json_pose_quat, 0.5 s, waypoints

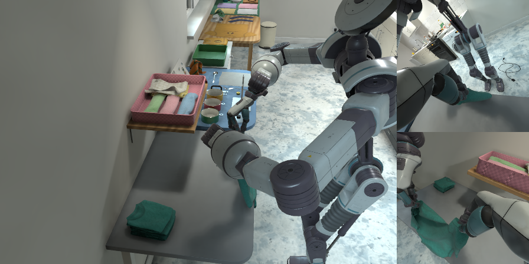R 471 -55 1000, -17 30 -94, 96 25 -10, 0, tips 18 50 153, 30 60 154, 4 60 154. L 451 175 952, -1 -9 -100, 82 57 -6, 0, tips 19 -51 153, 30 -58 153, 3 -64 156. Base. Camera 456 1285 1892, 13 -82 -56, -99 -15 -1
{"right": {"position": [0.471, -0.055, 1.000], "rotation": [0.160, -0.610, -0.773, -0.065], "gripper": 0.000, "thumb": [0.018, 0.050, 0.153], "index": [0.030, 0.060, 0.154], "middle": [0.004, 0.060, 0.154]}, "left": {"position": [0.451, 0.175, 0.952], "rotation": [0.015, 0.464, 0.885, -0.042], "gripper": 0.000, "thumb": [0.019, -0.051, 0.153], "index": [0.030, -0.058, 0.153], "middle": [0.003, -0.064, 0.156]}, "base": [0.000, 0.000, 0.000]}

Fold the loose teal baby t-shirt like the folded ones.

{"right": {"position": [0.509, -0.056, 0.975], "rotation": [0.086, -0.602, -0.786, -0.112], "thumb": [0.025, 0.082, 0.139], "index": [0.028, 0.039, 0.144], "middle": [0.006, 0.051, 0.149]}, "left": {"position": [0.484, 0.175, 0.932], "rotation": [0.016, 0.463, 0.885, -0.046], "thumb": [0.025, -0.082, 0.139], "index": [0.028, -0.040, 0.145], "middle": [0.007, -0.050, 0.149]}}
